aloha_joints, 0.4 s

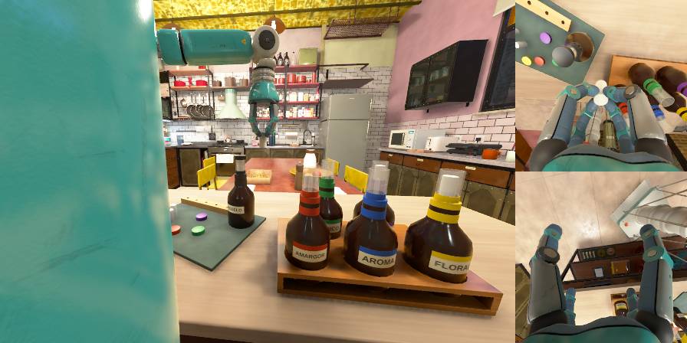R joints 80 87 -49 133 116 -99 -21, 306 -297 304, 0 0 -100, 0 100 0, 126, tips 0 -73 123, 72 0 123, 0 72 123, -72 0 123. L joints 90 100 -78 100 -72 96 34, 392 493 304, 0 0 -100, 97 23 0, 13, tips 0 12 121, 13 0 122, 0 -14 121, -13 0 121. Torso joints 448. Base. Head 59 12. Camera 125 80 295, 51 84 -20, 86 -52 0
[1.579, 1.749, -1.353, 1.753, -1.248, 1.672, 0.587, 0.10, 0.000, 0.012, 0.121, 0.013, 0.000, 0.122, 0.000, -0.014, 0.121, -0.013, 0.000, 0.121, 1.404, 1.517, -0.853, 2.317, 2.029, -1.726, -0.375, 1.00, 0.000, -0.073, 0.123, 0.072, 0.000, 0.123, 0.000, 0.072, 0.123, -0.072, 0.000, 0.123, 0.448, 0.000, 0.000, 0.000, 1.028, 0.202]

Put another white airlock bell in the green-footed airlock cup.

[1.655, 1.487, -1.345, 1.679, -1.252, 1.692, 0.792, 0.00, 0.000, -0.016, 0.099, -0.026, 0.000, 0.085, 0.000, 0.024, 0.086, 0.025, 0.000, 0.085, 1.405, 1.518, -0.852, 2.316, 2.031, -1.726, -0.376, 1.00, 0.000, -0.073, 0.123, 0.072, 0.000, 0.123, 0.000, 0.072, 0.123, -0.072, 0.000, 0.123, 0.447, 0.000, 0.000, 0.000, 1.028, 0.202]
